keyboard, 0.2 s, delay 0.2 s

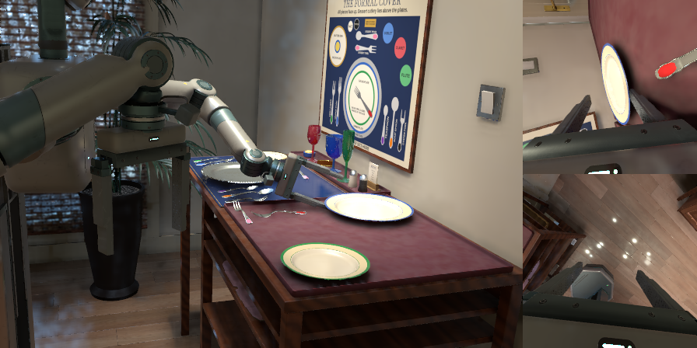R -167 311 789, 0 100 0, -65 0 -76, 128. L 237 467 1584, 95 28 -12, -28 96 4, 91. Base. Camera 532, 1 26 97, 100 -4 0

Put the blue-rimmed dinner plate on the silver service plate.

-
